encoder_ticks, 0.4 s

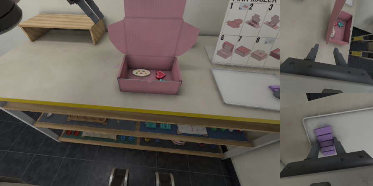R joints 82 69 -84 63 -92 87 -9, 456 -548 16, 0 0 -100, -3 100 0, 45. L joints 104 18 -86 16 123 -106 -79, 598 209 224, -5 -58 -82, -100 -3 8, 50. Torso joints 351. Base. Head 5 50. Camera 117 7 369, 64 6 -77, 9 -100 0
2983,2838,1088,2762,1006,3040,1951,45,3227,2255,1064,2228,3443,841,1145,50,351,0,0,2048,2105,2616

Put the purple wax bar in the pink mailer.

2998,2837,1093,2762,1001,3060,1951,42,3227,2257,1064,2230,3443,841,1146,50,351,0,0,2048,2107,2615
